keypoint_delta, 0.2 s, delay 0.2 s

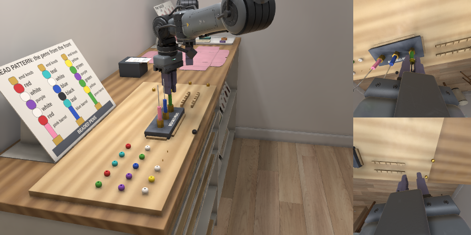R 38 353 1289, 0 100 0, -1 0 100, 26. L -37 381 1041, 0 100 0, 64 0 77, 15. Base. Camera 502, -2 42 91, 100 4 0

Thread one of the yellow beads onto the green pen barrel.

R500500500 L500500500508500509492500491 B500500500
